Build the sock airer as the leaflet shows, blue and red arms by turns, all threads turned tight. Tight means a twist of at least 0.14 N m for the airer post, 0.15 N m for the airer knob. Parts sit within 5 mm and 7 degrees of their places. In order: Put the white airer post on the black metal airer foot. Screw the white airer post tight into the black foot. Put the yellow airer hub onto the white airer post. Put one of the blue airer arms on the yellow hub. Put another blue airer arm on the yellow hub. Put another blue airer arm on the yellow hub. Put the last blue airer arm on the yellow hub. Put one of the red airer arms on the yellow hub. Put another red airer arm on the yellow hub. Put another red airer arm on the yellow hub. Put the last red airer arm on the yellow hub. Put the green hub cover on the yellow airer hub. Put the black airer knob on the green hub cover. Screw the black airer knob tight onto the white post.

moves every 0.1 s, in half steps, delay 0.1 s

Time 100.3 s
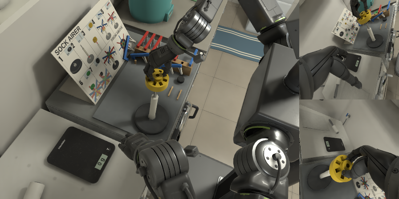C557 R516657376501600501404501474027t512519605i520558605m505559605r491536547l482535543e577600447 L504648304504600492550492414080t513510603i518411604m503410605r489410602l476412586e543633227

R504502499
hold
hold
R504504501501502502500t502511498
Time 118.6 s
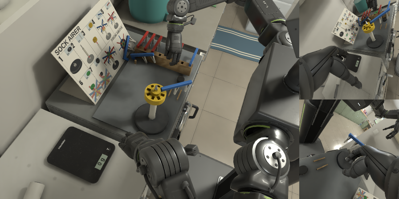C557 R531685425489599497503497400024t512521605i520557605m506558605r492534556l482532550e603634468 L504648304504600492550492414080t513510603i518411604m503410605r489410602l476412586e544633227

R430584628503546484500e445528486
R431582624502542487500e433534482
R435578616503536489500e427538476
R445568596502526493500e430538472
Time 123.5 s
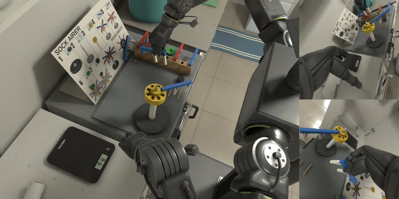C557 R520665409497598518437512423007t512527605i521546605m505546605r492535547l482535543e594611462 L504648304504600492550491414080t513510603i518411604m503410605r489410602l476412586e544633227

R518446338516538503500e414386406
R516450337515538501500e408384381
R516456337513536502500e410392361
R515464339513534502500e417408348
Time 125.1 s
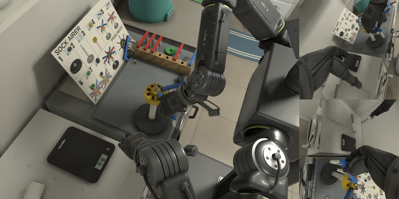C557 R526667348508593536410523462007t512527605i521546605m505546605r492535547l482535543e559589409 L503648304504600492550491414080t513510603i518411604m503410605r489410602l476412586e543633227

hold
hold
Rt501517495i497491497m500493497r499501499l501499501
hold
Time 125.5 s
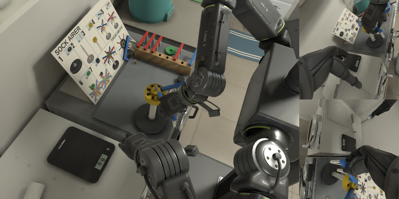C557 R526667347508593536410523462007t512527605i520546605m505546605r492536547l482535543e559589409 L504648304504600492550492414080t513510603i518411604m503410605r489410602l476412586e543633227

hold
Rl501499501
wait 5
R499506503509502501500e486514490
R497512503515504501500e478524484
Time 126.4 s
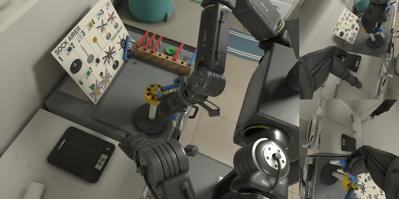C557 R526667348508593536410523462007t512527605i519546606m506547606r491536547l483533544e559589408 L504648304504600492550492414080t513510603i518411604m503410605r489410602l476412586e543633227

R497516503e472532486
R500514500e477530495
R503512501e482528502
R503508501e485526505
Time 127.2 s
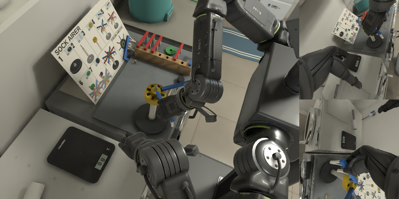C557 R525670348508590542409524465007t512527605i519546606m506547606r491536547l483533544e554596408 L504648304504600492550492414080t513510603i518411604m503410605r489410602l476412586e544633227

R503504501502500508500
R511510501502500514500
R517516501502498525500e496504489
R521522499502498531500e488516489
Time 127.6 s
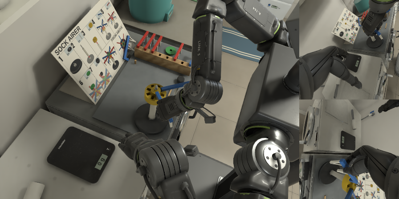C557 R525671348504590543408521466007t512527605i519547606m506547606r491536547l483533544e554596407 L504648304504600492550492414080t513510603i518411604m503410605r489410602l476412586e544633227

R519524500500498534500e487518485
R516526499501498529500
R511522501501500521500
R506518500501500510500
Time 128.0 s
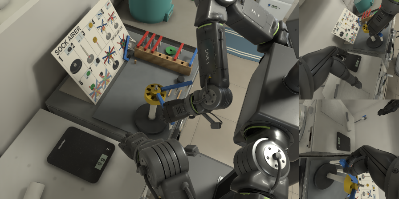C557 R527675348488589543407504465007t512527605i519546606m506547606r491536547l483533544e552598404 L504648304504600492550492414080t513510603i518411604m503410605r489410602l476412586e543633227

R504510501
hold
hold
hold
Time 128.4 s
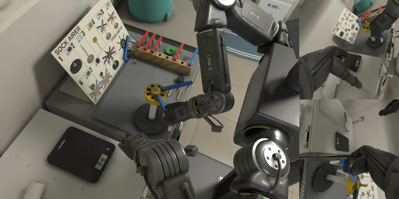C557 R527677348485589544406502465007t512527605i519546606m506547606r491536547l483533544e552599403 L504648304504600492550492414080t513510603i518411604m503410605r489410602l476412586e543633227

Rt501513497i499493498m499494498l500499501
Rt500504499i500498499m500498499
Rt500499500i500501500m500501500l500501500
Rt500499500i500501500l500501500
Rt500499500i499502500m500502500
Rt500498500i499502500m500502500
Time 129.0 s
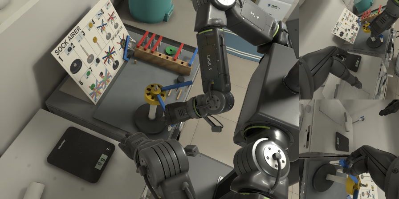C557 R527677348486589544406502465011t512525606i519548606m505548606r491536547l482534544e551599403 L504648304504600492550492414080t513510603i518411604m503410605r489410602l476412586e543633227

Rt500495499i500506499m500507499r500499501l501500501
Rt501492499i501511499m500511499r500498503l501499502
Rt501495499r500498506l501498502
Rm500505500r500500504l500500504
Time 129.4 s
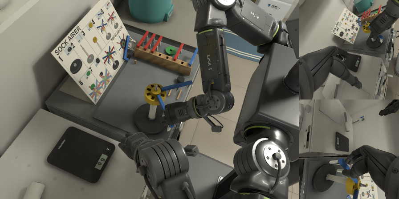C557 R527677348486589544406502465028t512518605i519558605m506558605r491534550l482532546e551599403 L504648304504600492550492414080t513510603i518411604m503410605r489410602l476412586e543633227

Rt500501500r500500502
Rr500500502l500500502
Rl500500502
Rr500500502
R504494499
R507472489r500500501
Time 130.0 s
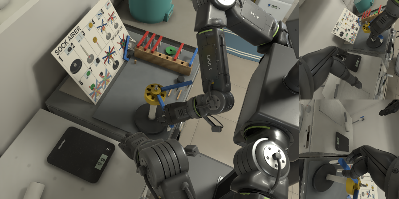C557 R527677348486589544406502465028t512519605i520560605m506560605r491534554l482533550e552599403 L504648304504600492550492414080t513510603i518411604m503410605r489410602l476412586e543633227

R506446487498504501500e518468496
R493432523494512502500r500499501e530462532
R475432571490520503500e550450568
R461450618487530504500e572436584
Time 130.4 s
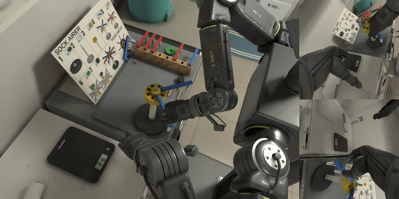C557 R527669348487589543405501468028t512519605i520560605m506560605r491534555l482533550e556593407 L504648304504600492550492414080t513510603i518411604m503410605r489410602l476412586e544633227

R453466646483536506500e588428574
R452482655482544508500e580450577
R454490656480548511500e564484586
R454500656479552513500e548512594
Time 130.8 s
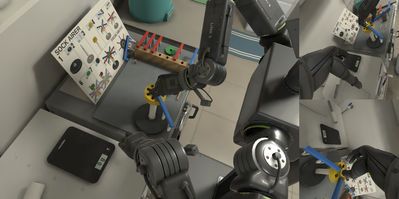C557 R518664371492593536401496488028t512519605i520560605m506560605r491533556l482533550e568585422 L504648304504600492550492414080t513510603i518411604m503410605r489410602l476412586e543633227

R456506660480554515500e541526592
R456514662481558519500e536534583
R459518663482562521500e531540574
R460522660485564524500
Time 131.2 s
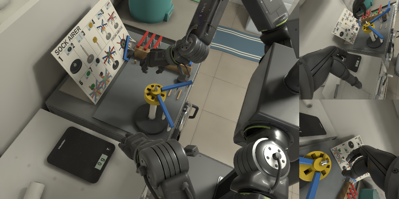C557 R510665396494596526403489520028t512519605i520560605m506560605r491533556l482533550e575590436 L504648304504600492550492414080t513510603i518411604m503410605r489410602l476412586e544633227

R462526660485566526500
R464530659488568527500
R464536659490568528500e503552541
R467542656493568530500e493552530
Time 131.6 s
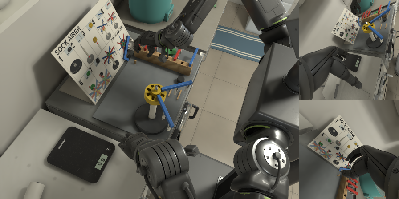C557 R503669421490597520419480555028t512519605i520560605m506560605r491533556l482533550e577598446 L504648304504600492550492414080t513510603i518411604m503410605r489410602l476412586e544633227

R468546654497568530500e484556522
R470554651500568532500e477564518
R473560650504566530500e468570513
R476570645506564530500e463582510
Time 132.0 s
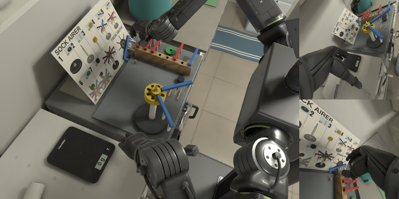C557 R496677446482596522449472581028t512519605i520560605m506560605r491533556l482533550e575607449 L504648304504600492550492414080t513510603i518411604m503410605r489410602l476412586e544633227

R478580640507562527500e459594505
R484592631508558525500e455604498
R489604621509554522500e451608486
R498614604511548520500e448614477
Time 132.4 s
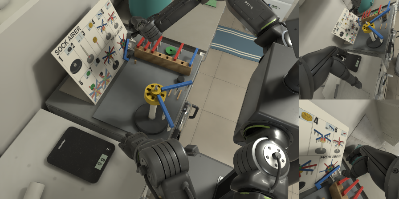C557 R491690469478592531484465592028t512519605i520560605m506560605r491533556l482533550e568622450 L504648304504600492550492414080t513510603i518411604m503410605r489410602l476412586e544633227

R505618585512542517500e452616469 Le500498500
R509608560509532514500e462604468
R511588539508522510500
R508556518504514507500
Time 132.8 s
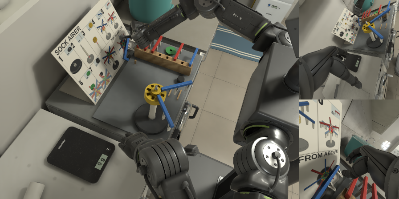C557 R491708483478589540508460591028t512519605i520560605m506560605r491533556l482533550e562639445 L504648304504600492550492414080t513510603i518411604m503410605r489410602l476412586e544633227

R506530506
hold
hold
hold
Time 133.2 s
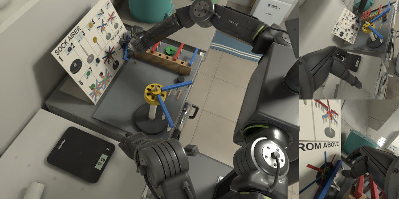C557 R492714485478588543513459590028t512519605i520560605m506560605r491533556l482533550e561642444 L504648304504600492550492414080t513510603i518411604m503410605r489410602l476412586e544633227

R497512505499500498500
R495524510497500497500e497540490
R492536515
R495536516495502497500
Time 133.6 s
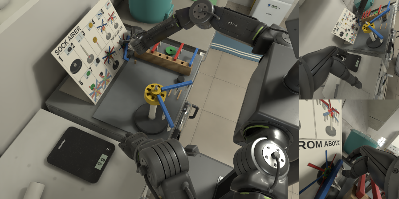C557 R491716485479588542513460591028t512519605i520560605m506560605r491533556l482533550e561647443 L504648304504600492550492414080t513510603i518411604m503410605r489410602l476412586e544633227

R497526511
hold
R501504502
hold
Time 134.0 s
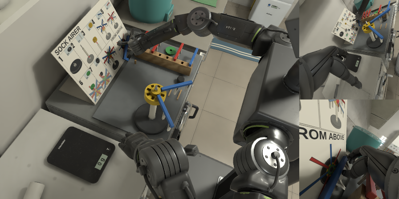C557 R490720487481589541513461591028t512519605i520560605m506560605r491533556l482533550e560651441 L504648304504600492550492414080t513510603i518411604m503410605r489410602l476412586e544633227

hold
Ri500499501
Rt500506500i500496501m500495500
Ri500496500
Rt500506500i500498500m500495500
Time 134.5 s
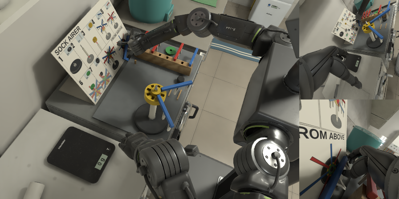C557 R490720487480589541513461591024t512522605i520559606m506557605r491533556l482533550e560651440 L504648304504600492550492414080t513510603i518411604m503410605r489410602l476412586e544633227

Rt500505500m500495500
Rt500505500m500495500
Rt500505500m500495500
Rt500501499i500497499m500499499
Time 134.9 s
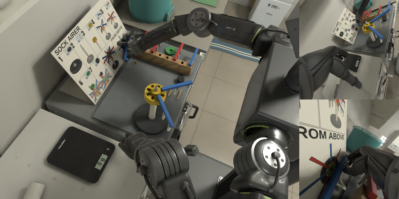C557 R490720487480589541513461591015t512527605i520559606m506552606r491533556l482533550e560651440 L504648304504600492550492414080t513510603i518411604m503410605r489410602l476412586e544633227

Rt501508497i500494498m499496498r500500499l501500499
Rt501514495i499491498m499493497r500500497l501500498
Rt501515495i499492498m499492497
R504488499t501510496i500497499r500500497l501500498
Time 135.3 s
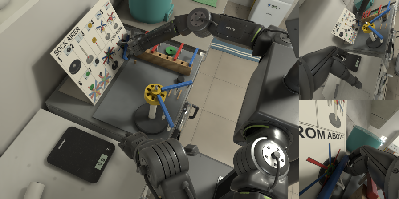C557 R490721487480589541513461591010t513531604i519554605m505552606r491533554l482533549e560651440 L504648304504600492550492414080t513510603i518411604m503410605r489410602l476412586e544633227

R504468499t500509497i500497499m500491496l501500498
R504442501r500500498
R503416501m500492496r500500498l500500498
R502396487500494500500e523418532
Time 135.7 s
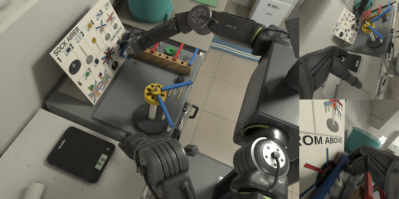C557 R490715487480589541513461591010t513530604i519554604m505551605r492533551l483533547e561645444 L504648304504600492550492414080t513510603i518411604m503410605r489410602l476412586e544633227

R500382460499482503500t500512496r500500498l500500498e531402536
R497384425496468508500t500514495i500496500m500492497r500501498e545394540
R494396392493452511500t500516494i500495499m500491496l500501498e550404538
R495414369492440513500t499515494r500501499e554422535
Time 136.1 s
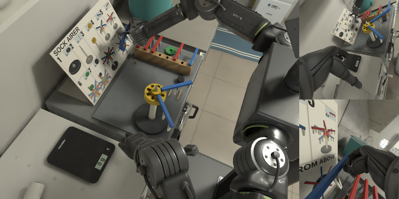C557 R489697480474589538504462592009t514531604i520553605m505551605r492534549l482533544e568629450 L504648304504600492550491414080t513510603i518411604m503410605r489410602l476412586e544633227

R495428356488430514500t499515494m499490495r500501499e557434532
R493438351485422513500l500501499
R492444349481414513500e564474536
R492446349481408513500e564490536
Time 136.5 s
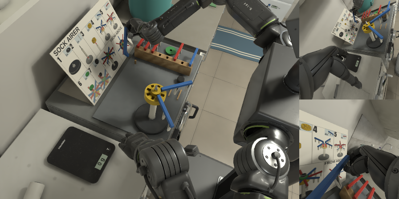C557 R488685456456588518471467590008t514531604i520552605m505551605r492535548l482534543e577620456 L504648304504600492550492414080t513510603i518411604m503410605r489410602l476412586e544633227

R492448349478404511500t499516494m500490496r500501499l500501500
R492448349476400510500
R490450348475398506500e528482510
R487452346474398504500e504468494
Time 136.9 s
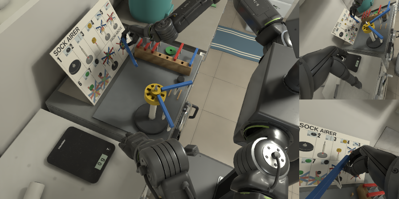C557 R486677431451586483430474567008t513531604i520552605m505551605r492536547l481535543e585619460 L504648304504600492550492414080t513510603i518411604m503410605r489410602l476412586e544633227

R487454344473400501500e474448471
R488456342474402498500e447418442
R486456342475406495500
R486456342477412495500
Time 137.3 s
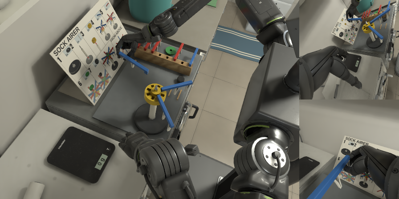C557 R485670404471581449405481523008t513531604i520552605m505551605r492536547l481535543e578608452 L504648304504600492550491414080t513510603i518411604m503410605r489410602l476412586e544633227

R488460342480418492500e404430376
R491474345484426490500e409480395
R495496350488434489500e414524419
R498520379491450492500e428552448
